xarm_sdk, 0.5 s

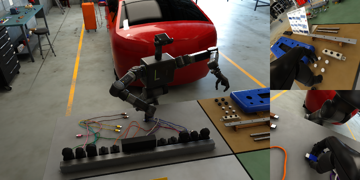R 301 -264 15, -8 -11 -99, -85 52 1, 14, tips 15 30 124, 24 59 125, 6 59 124, -10 40 60, -21 41 54. L 438 365 220, 8 -10 -99, -77 -63 0, 44, tips 15 -17 125, 23 -76 126, 7 -76 125, -10 -40 66, -21 -39 59. Base. Camera 1498 -851 1191, -77 32 -55, 40 92 -3
right.set_servo_cartesian([301.0, -264.4, 14.8, 179.2, -8.0, -121.3])
right.set_gripper_position(120)
right.move_thumb(14.8, 30.5, 124.0)
right.move_index(23.8, 58.6, 125.1)
right.move_middle(6.3, 59.4, 124.2)
right.move_ring(-10.0, 40.2, 60.0)
right.move_little(-20.9, 40.5, 54.4)
left.set_servo_cartesian([437.8, 365.2, 219.9, 179.9, -7.6, -50.6])
left.set_gripper_position(392)
left.move_thumb(15.0, -17.0, 124.7)
left.move_index(23.4, -76.2, 125.7)
left.move_middle(6.5, -76.3, 125.4)
left.move_ring(-9.7, -40.1, 66.1)
left.move_little(-21.1, -39.0, 59.4)
base.move(0.0, 0.0, 0.0)

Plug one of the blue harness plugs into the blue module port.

right.set_servo_cartesian([304.5, -266.8, 62.7, 179.3, -8.1, -116.3])
right.set_gripper_position(1)
right.move_thumb(16.5, 49.9, 117.7)
right.move_index(21.4, 47.5, 121.4)
right.move_middle(5.7, 52.0, 121.5)
right.move_ring(-10.0, 41.5, 57.1)
right.move_little(-21.3, 41.5, 51.4)
left.set_servo_cartesian([437.9, 365.2, 219.9, 179.9, -7.6, -50.6])
left.set_gripper_position(393)
left.move_thumb(15.1, -16.3, 124.5)
left.move_index(23.3, -76.0, 125.7)
left.move_middle(6.5, -76.5, 125.5)
left.move_ring(-9.7, -40.1, 65.7)
left.move_little(-20.9, -39.0, 59.4)
base.move(0.1, 0.1, 0.0)
